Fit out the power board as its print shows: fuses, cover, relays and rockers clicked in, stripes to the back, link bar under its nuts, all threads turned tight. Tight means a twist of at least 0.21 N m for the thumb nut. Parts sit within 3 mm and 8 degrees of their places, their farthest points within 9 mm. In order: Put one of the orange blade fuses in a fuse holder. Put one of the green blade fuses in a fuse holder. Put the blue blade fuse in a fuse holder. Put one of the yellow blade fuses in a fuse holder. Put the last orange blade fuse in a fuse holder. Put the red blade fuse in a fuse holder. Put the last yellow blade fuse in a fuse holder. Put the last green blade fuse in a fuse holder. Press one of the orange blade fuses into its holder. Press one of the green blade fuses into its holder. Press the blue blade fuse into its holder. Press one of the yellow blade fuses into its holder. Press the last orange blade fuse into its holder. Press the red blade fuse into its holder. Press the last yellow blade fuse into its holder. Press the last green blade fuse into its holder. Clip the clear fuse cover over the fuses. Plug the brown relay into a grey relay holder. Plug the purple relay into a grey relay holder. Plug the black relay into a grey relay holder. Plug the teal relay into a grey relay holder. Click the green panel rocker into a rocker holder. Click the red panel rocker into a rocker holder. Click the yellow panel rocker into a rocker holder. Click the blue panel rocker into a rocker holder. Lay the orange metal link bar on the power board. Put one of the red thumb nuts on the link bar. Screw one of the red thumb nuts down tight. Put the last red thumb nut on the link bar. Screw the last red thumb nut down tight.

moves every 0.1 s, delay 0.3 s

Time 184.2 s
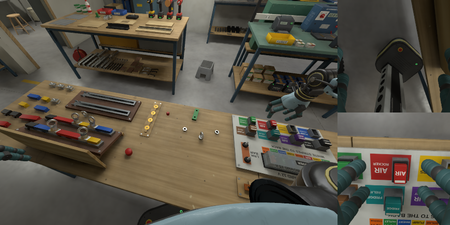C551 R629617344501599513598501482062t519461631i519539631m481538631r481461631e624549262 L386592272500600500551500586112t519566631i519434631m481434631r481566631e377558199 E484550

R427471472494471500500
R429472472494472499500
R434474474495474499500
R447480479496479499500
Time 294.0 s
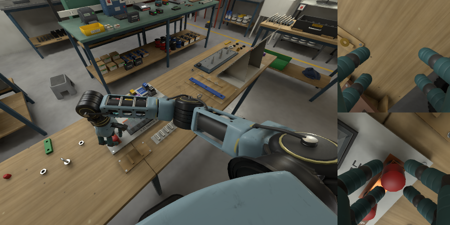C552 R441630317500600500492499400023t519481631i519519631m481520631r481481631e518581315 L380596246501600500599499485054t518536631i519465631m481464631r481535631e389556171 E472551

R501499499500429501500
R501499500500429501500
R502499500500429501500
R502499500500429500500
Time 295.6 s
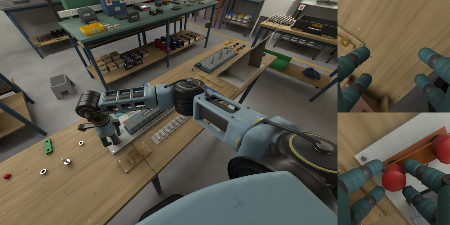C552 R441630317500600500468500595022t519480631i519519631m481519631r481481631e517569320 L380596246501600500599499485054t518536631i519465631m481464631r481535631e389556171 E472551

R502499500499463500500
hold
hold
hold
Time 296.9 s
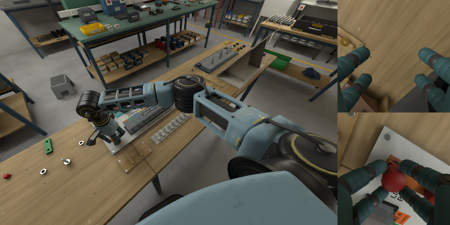C552 R441630317500600500404500527012t519485631i519514631m481513631r481486631e517567320 L380596246501600500599499485054t518536631i519465631m481464631r481535631e389556171 E472551

R501499499500555500500
R501499499500565500500t500503499r500507497
R502499499501569500500t500503499i500494498m500492497r500508497
R502499499501571500500t500504498i500493497m500491496r500509496
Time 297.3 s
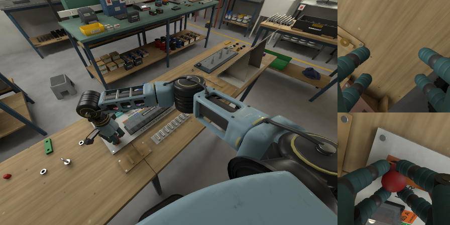C552 R441630317500600500412501547005t519488630i519510630m481511630r481490630e517567320 L380596246501600500599499485054t518536631i519465631m481464631r481535631e389556171 E472551

R502499499500571501500i500492497m500490496
R501498499500572501500t500505498i500491496m500489495r500510495
R501498499500571500500r500510496e500510496
R501498499500571500500
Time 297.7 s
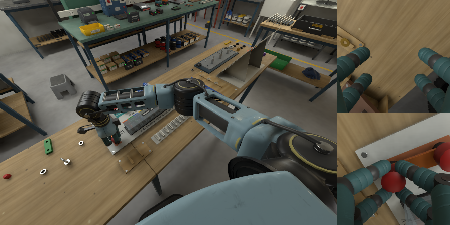C552 R441630317501600500486500599003t519490629i519509629m481510630r481491630e518570320 L380596246501600500599499485054t518536631i519465631m481464631r481535631e389556171 E472551

R501499499500571500500m500490496
R501498499500572500500
R501498499500572500500
R501498499500572500500
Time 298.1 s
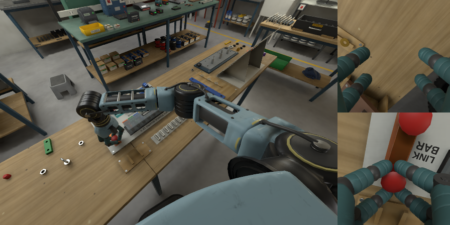C552 R441631317500600500559500581001t519491629i519508629m481508630r481491630e518573319 L380596246501600500599499485054t518536631i519465631m481464631r481535631e389556171 E472551

R501499499500571500500
R501499499500571500500
R501499500500571500500t499504499
R501498500500571500500e498511494
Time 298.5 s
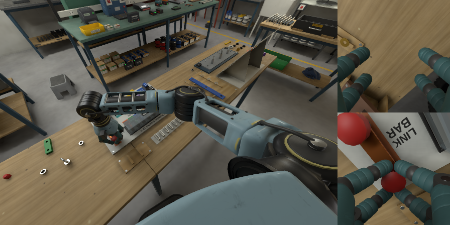C552 R441631317500600500600500505001t519491629i519508629m481508630r481491630e518575318 L380596246501600500599499485054t518536631i519465631m481464631r481535631e389556171 E472551

R501498500500572500500
R501499500500572500500i500491497r500510496
R501499500500571500500i500491496
R501499500500571500500
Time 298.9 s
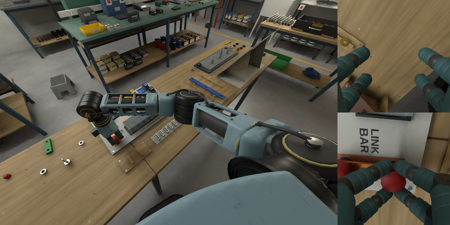C552 R441631317500600500567500426001t519491629i519508629m481508630r481491630e518578317 L380596246501600500599499485054t518536631i519465631m481464631r481535631e389556171 E472551

R501499499500571500500
R501499500500571500500
R501499500500568500500e497512489
R501499500500562500500
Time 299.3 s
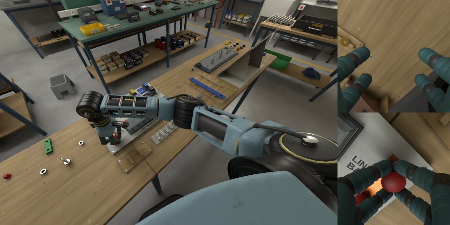C552 R441630317500600500485500401001t519491629i519508629m481508630r481491630e518582315 L380596246501600500599499485054t518536631i519465631m481464631r481535631e389556171 E472551

R502499500500544500500
R502499500500525500500
hold
hold
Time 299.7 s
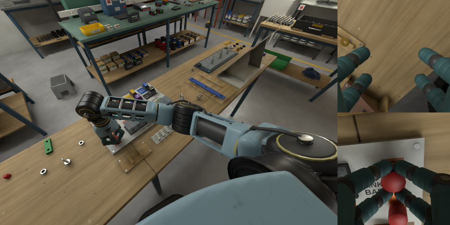C552 R441631317500600500416500446001t519491629i519508629m481508630r481491630e517586311 L380596246501600500599499485054t518536631i519465631m481464631r481535631e389556171 E472551

hold
R502499499500497501500t500505498i500491496
R502498499500491501500t500501499i500495498m500495497r500506497
R502498499500473500500t500495501i500504501m500504500r500497500
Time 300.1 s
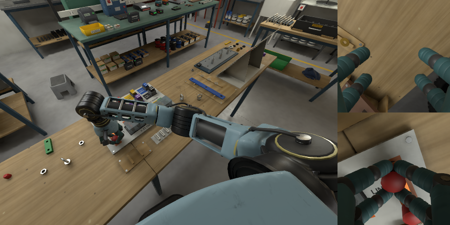C552 R441631317500600500406500465001t519491629i519508629m481508630r481491630e517588310 L380597246501600500599499485054t518536631i519465631m481464631r481535631e389556171 E472551

R501498499500455500500t499490502i500510501m500510501r500491501
R501499500500440500500t499490502i500511501m500511501r500490501
R501499500500433500500t499493501i500510501m500510501r500491501
R502499500500430500500t500497500i500504500m500504500r500496500
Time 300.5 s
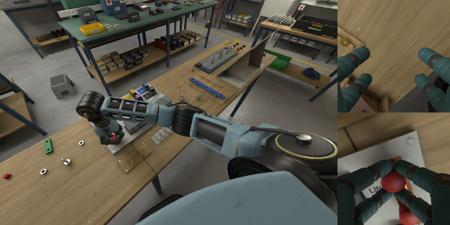C552 R441631317500600500411500454003t519490629i519509630m481509630r481490630e517587311 L380597246501600500599499485054t518536631i519465631m481464631r481535631e389556171 E472551

R501499500500429500500i500501500m500501500r500499500
R502499500500429500500t500501500i500499500
R502499500500429501500e500492505
R502499499500429501500
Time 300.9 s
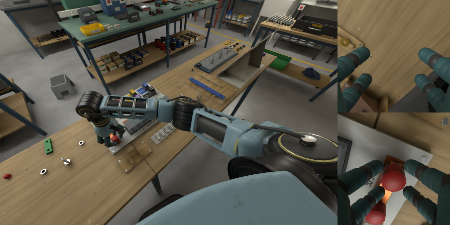C552 R441631317500600500470500405023t518480631i519520631m481520631r481480631e517583314 L380597246501600500599499485054t518536631i519465631m481464631r481535631e389556171 E472551

R501499499500428501500
R501499499501428500500
R501499500501429500500
R502499500500429500500
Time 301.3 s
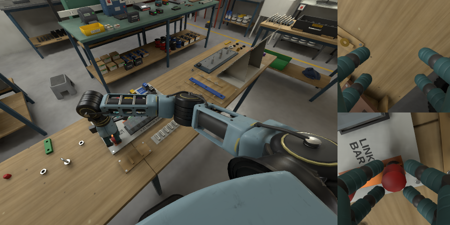C552 R441630317500600500555500416022t518481631i519519631m481519631r481481631e518579316 L380596246501600500599499485054t518536631i519465631m481464631r481535631e389556171 E472551

R502499500500429500500
R502499500500429500500
R502500499500429500500
R501499499500429501500e499494502
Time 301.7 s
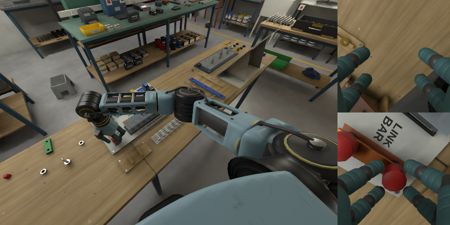C552 R441630317500600500600500501021t518481631i519519631m481519631r481481631e518574318 L380596246501600500599499485054t518536631i519465631m481464631r481535631e389556171 E472551

R501499499500429501500
R501499500500429500500
R501499500500429500500
R502499500500428500500
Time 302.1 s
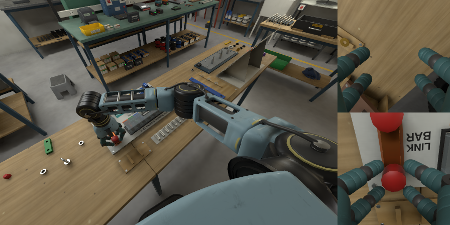C552 R441630317500600500562500578021t518481631i519519631m481519631r481481631e518571319 L380596246501600500599499485054t518536631i519465631m481464631r481535631e389556171 E472551

R502499500500428500500
R502499499500429500500
R501499499500430500500
R501499499500436500500e499500499
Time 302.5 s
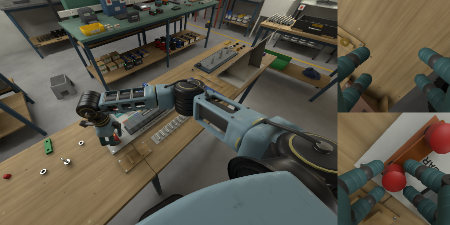C552 R441630317500600500479500598021t518481631i519519631m481519631r481481631e518569320 L380596246501600500599499485054t518536631i519465631m481464631r481535631e389556171 E472551

R501499500500445500500
R502500500500464500500
R501499500500481500500
hold
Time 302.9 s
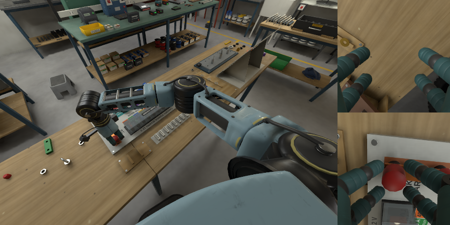C552 R441630317500600500418500557021t518481631i519519631m481519631r481481631e517567320 L380596246501600500599499485054t518536631i519465631m481464631r481535631e389556171 E472551

hold
hold
R502500499t500505500i500496500m500496500r500505500
R502501499
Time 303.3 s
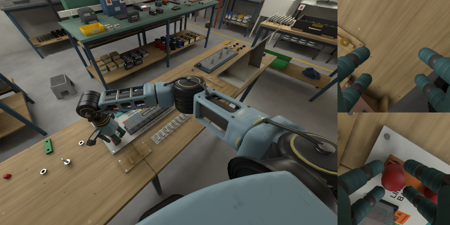C552 R441630317500600500404500527021t518481631i519519631m481519631r481481631e517568320 L380596246501600500599499485054t518536631i519465631m481464631r481535631e389556171 E472551

Rt500505500i500496500m500496500r500505500
Rt500505500i500496500m500496500r500505500
R501500500500501500500i500496500m500496500r500505500
R501500500500505500500i500496500m500496500
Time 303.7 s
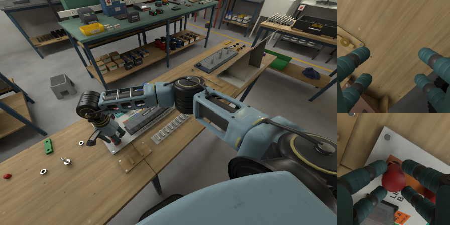C552 R441631317500600500404500527013t518486631i519516631m481516631r481485631e517568320 L380596246501600500599499485054t518536631i519465631m481464631r481535631e389556171 E472551

R501499500500521500500i500498499m500498499r500503498
R501499500500538500500t500504498i500494498m500494498r500507497
R501499500500555500500t500508496i500490495m500490495r500511494
R501499499500564501500t500508496r500511495
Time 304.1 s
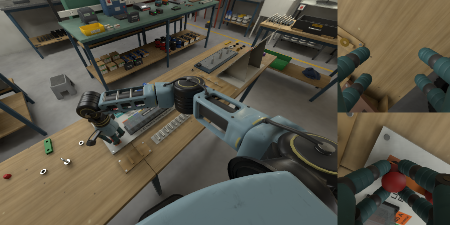C552 R441631317500600500406500535007t518489631i519512631m481513631r481489631e517568320 L380596246501600500599499485054t518536631i519465631m481464631r481535631e389556171 E472551

R501499499500569501500
R501498499500571500500i500493497r500509496
R501498499500572500500m500492497
R501498499500572500500i500492497
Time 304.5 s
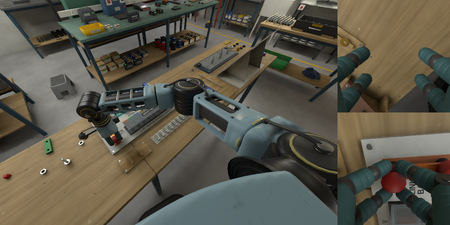C552 R441631317500600500445500584002t519491630i519509629m481510629r481491630e517569320 L380596246501600500599499485054t518536631i519465631m481464631r481535631e389556171 E472551

R502498500500571500500
R502498500500571500500
R501498500500571500500e499510496
R501498499500572500500
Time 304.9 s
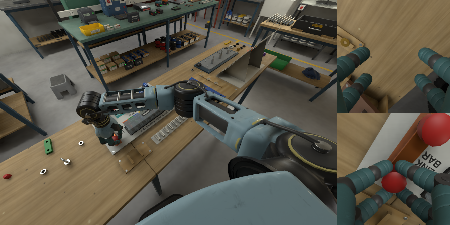C552 R441631317500600500540500591002t519491630i519509630m481510629r481491630e518571319 L380596246501600500599499485054t518536631i519465631m481464631r481535631e389556171 E472551

R502499499500572500500
R502499499500571500500
R502499499500571500500
R501498499500571500500t500506498i500491496m500491496r500510496
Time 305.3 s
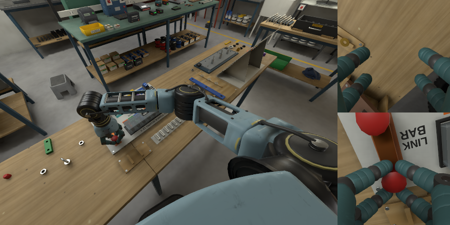C552 R441631317500600499593500537002t519491630i519509630m481510630r481491630e518574319 L380596246501600500599499485054t518536631i519465631m481464631r481535631e389556171 E472551

R501498499500572500500
R501498499500572500500
R502499499500571500500
R501499499499571500500e498513492
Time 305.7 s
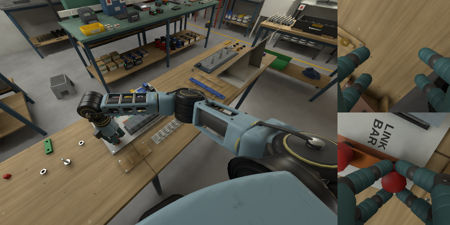C552 R441631317500600500581500442001t519492630i519509630m481510629r481492630e518577317 L380596246501600500599499485054t518536631i519465631m481464631r481535631e389556171 E472551

R501498499499571500500
R501499499499572500500
R501499499500571500500
R501498499500571500500
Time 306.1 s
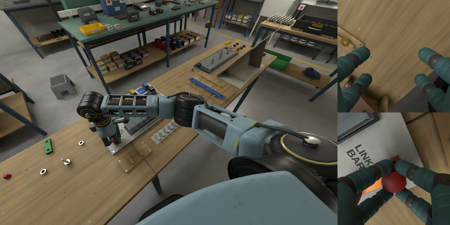C552 R441631317499600500518500402000t519492630i519509630m481510629r481492630e518580316 L380596246501600500599499485054t518536631i519465631m481464631r481535631e389556171 E472551

R501498499500568500500
R501498500500562500500
R501498500500543500500
R502499499500525500500
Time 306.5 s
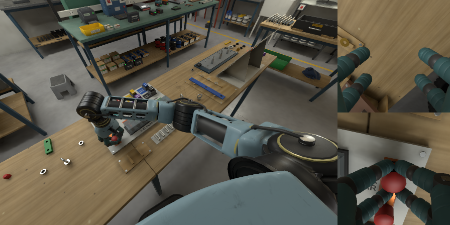C552 R441631317500600500428500431000t519492630i519508629m481509629r481492630e517585312 L380596246501600500599499485054t518536631i519465631m481464631r481535631e389556171 E472551

hold
hold
R501498500
R501498500500500500500
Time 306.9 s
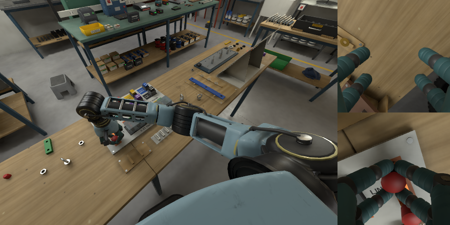C552 R441631317500600500406500465000t519493630i519508629m481509629r481492630e517587311 L380596246501600500599499485054t518536631i519465631m481464631r481535631e389556171 E472551

hold
hold
hold
hold
R501498499500497500500t499504498i500493497m500493497r500508496
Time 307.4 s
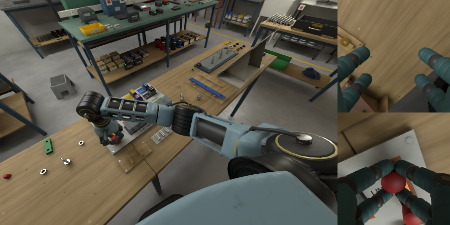C552 R441631317500600500406500466000t519493630i519508629m481509629r481492630e517587311 L380596246501600500599499485054t518536631i519465631m481464631r481535631e389556171 E472551

R501498499500491500500t499498500i500500499m500500499r500501499
R501498499500473500500t499491501i500508501m500507501r500492500
R502498500500455500500t499489502i500510502m500510502r500490501
R502499500500440500500t499490501i500510502m500510502r500491501
R502499500500433500500i500506501m500505501e501491506
R502500499500430501500t500498500i500502500r500498500
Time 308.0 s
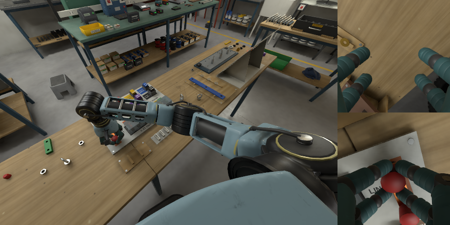C552 R441631317500600500411500454005t519490630i519511630m481511629r481489630e517586311 L380596246501600500599499485054t518536631i519465631m481464631r481535631e389556171 E472551

R502499499500429501500t500501500
R502499500500429500500
R501499500500429500500
R501499499500429500500
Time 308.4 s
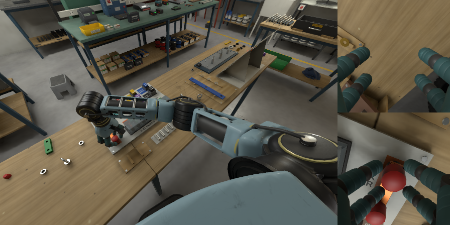C552 R441631317500600500470500405023t518480631i519519631m481519631r481481631e518583314 L380596246501600500599499485054t518536631i519465631m481464631r481535631e389556171 E472551

R501499499500429500500
R501498500500428501500
R502499500500428501500
R502499500500429501500
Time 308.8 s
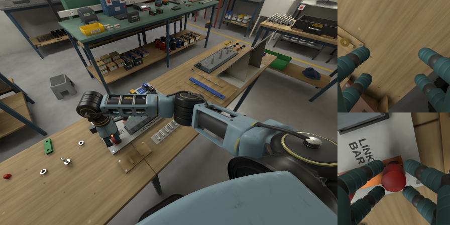C552 R441631317500600499555499416021t518481631i519519631m481519631r481481631e518579316 L380596246501600500599499485054t518536631i519465631m481464631r481535631e389556171 E472551

R502499499501429500500e500493502
R501499499500429500500
R501499499500429500500
R501499500500429501500
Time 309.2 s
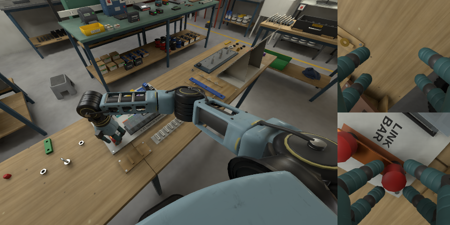C552 R441631317500600499600500501021t518481631i519519631m481519631r481481631e518574318 L380596246501600500599499485054t518536631i519465631m481464631r481535631e389556171 E472551

R502499500500429501500
R502499500500429501500
R502499500500429500500
R501499499500428500500
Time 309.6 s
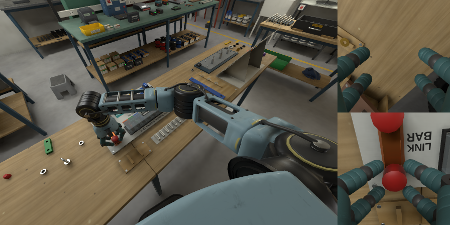C552 R441631317500600500571500570021t518481631i519519631m481519631r481481631e518572319 L380596246501600500599499485054t518536631i519465631m481464631r481535631e389556171 E472551

R501499499500428500500e499496500
R501499499500429500500
R502499500500430500500
R502499500500435500500
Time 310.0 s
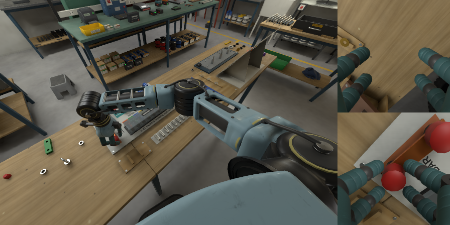C552 R441630317500600500490500600021t518481631i519519631m481519631r481481631e517569320 L380596246501600500599499485054t518536631i519465631m481464631r481535631e389556171 E472551

R501499500500444501500
R501499500500463501500
R501499500500481500500
R502499499500493500500
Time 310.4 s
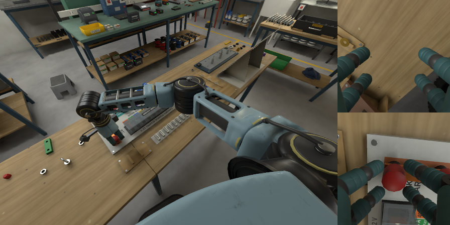C552 R441630317500600500413500549021t518481631i519519631m481519631r481481631e517567320 L380596246501600500599499485054t518536631i519465631m481464631r481535631e389556171 E472551

hold
hold
hold
R501500500t500505500i500495500m500495500r500504500
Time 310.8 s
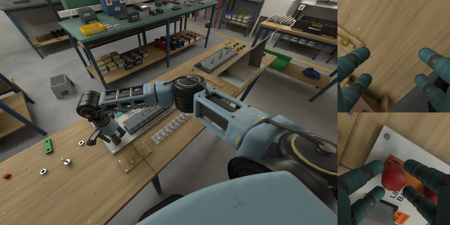C552 R441630317500600500403500526021t518481631i519519631m481519631r481481631e518567321 L380596246501600500599499485054t518536631i519465631m481464631r481535631e389556171 E472551

R501501500
Rt500505500i500495500m500495500r500504500
Rt500505500i500495500m500495500r500504500
R502499499500501500500i500496500m500496500r500504500
R502499499500505500500t501500500i500497500m500497500r500504500
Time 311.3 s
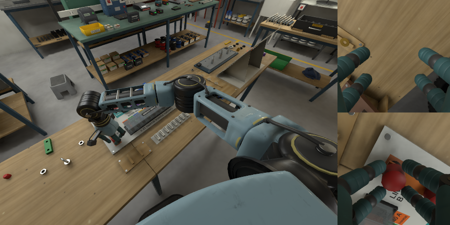C552 R441631317500600500403500526013t518486631i519515631m481515631r481484631e517567321 L380596246501600500599499485054t518536631i519465631m481464631r481535631e389556171 E472551

R501499500500521500500t500506497i500491496m500490496r500509496
R501500500500538500500t500510495i500486493m500485493r500513494
R501500500500555500500i500486493m500485493r500513494
R502499499500564500500t500509496i500486493m500485493r500514493
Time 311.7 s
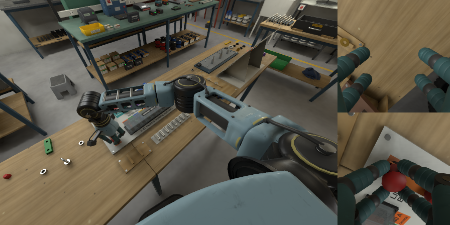C552 R441631317500600500404500528007t518488631i519512631m481513631r481487631e517567321 L380596246501600500599499485054t518536631i519465631m481464631r481535631e389556171 E472551

R502498499500569500500t500511495i500483491m500482490r500517491e498509497
R502498499500571500500t500513494i500480489m500480488r500520489
R502498499500572500500t499513493i500479487m500478487r500521488
R502498499500572500500
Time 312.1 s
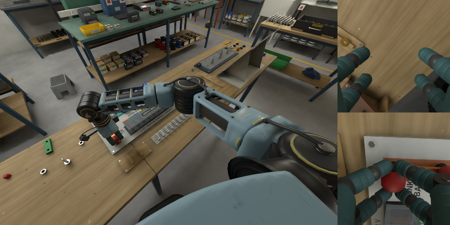C552 R441631317500600500436500576000t519491629i519508629m481509630r481491629e517568320 L380596246501600500599499485054t518536631i519465631m481464631r481535631e389556171 E472551

R501498499501571500500t499510495i500481489m500480489r500519490
R501498499500571500500i500482490m500482490r500518490
R501498499500571500500r500517490
R501498499500571500500
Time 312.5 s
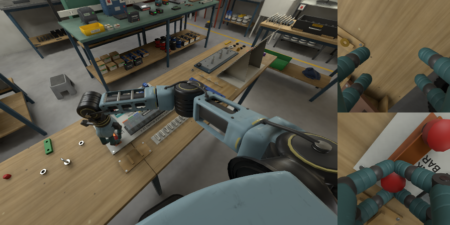C552 R441631317500600500518500598000t519494628i519506629m481507629r481492629e518571319 L380596246501600500599499485054t518536631i519465631m481464631r481535631e389556171 E472551

R501498499500572500500t499509496i500483491m500483491r500516491
R501498499500572499500i500484491
R501498499500571500500e498510495
R501498499500571500500t499508496m500484491r500515492
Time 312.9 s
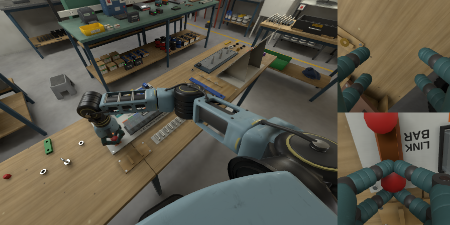C552 R441631317500600499588500548000t520494628i519507629m481507629r481492629e518573319 L380596246501600500599499485054t518536631i519465631m481464631r481535631e389556171 E472551

R501498499500571500500i500485492m500485492r500514492
R501498500500572500500r500514493
R501498500500572500500t499507496i500486492
R501498500500572500500
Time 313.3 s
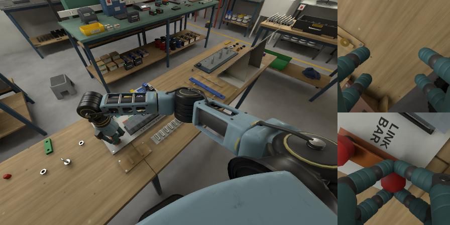C552 R441631317500600500593500463000t520494628i519507629m481507629r481492629e518577317 L380597246501600500599499485054t518536631i519465631m481464631r481535631e389556171 E472551

R501497500500571500500t499509496i500485492m500484492r500515492
R501497500500571500500t499510496i500483491m500482491r500516491e497512492
R501497500500569500500t499511495i500482490m500481489r500517490
R501497500500564500500i500484491m500481490r500516491
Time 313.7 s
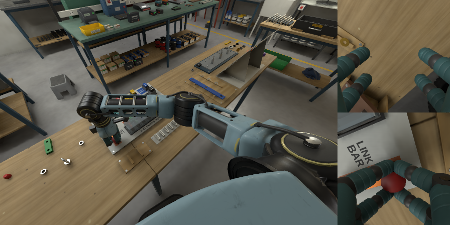C552 R441631317500600500519500402000t519494628i519506629m481507629r481493629e518581316 L380597246501600500599499485054t518536631i519465631m481464631r481535631e389556171 E472551

R501497500500547500500t499510496i500486493m500482491r500514493
R501498500500528500500i500487493m500484492r500512494
R501498499500514501500t499509496i500489494m500485493r500510495
Rt499508497i500491495m500487494r500508496
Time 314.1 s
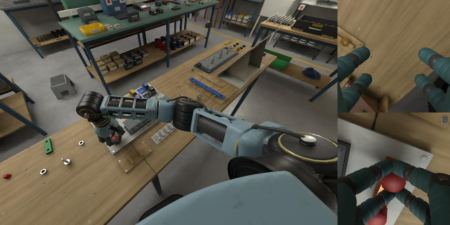C552 R441631317500600500442500419000t519493629i519504628m481508630r481495628e517584313 L380596246501600500599499485054t518536631i519465631m481464631r481535631e389556171 E472551

Rt499506498i500494497m500489496r500505498
R501498500500503500500t499505498i500496498m500491496r500503498
Rt499504499i500497499m500493497r500502499
Rt499502500i500499500m500494498r500499500
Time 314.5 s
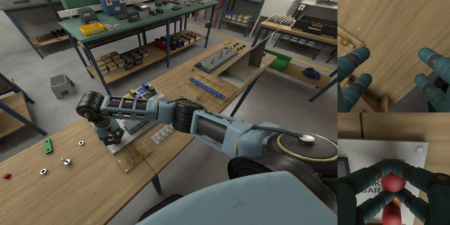C552 R441631317500600500431499428000t519492629i519504629m481508630r481495628e517585313 L380596246501600500599499485054t518536631i519465631m481464631r481535631e389556171 E472551

Ri500501500m500496498r500498500
R502498500500501500500t499493501i500510502m500505500r500490502
R502497500500498500500t499477502i500527504m500521502r500474504
Rt499467501i500538503m500532501r500463503
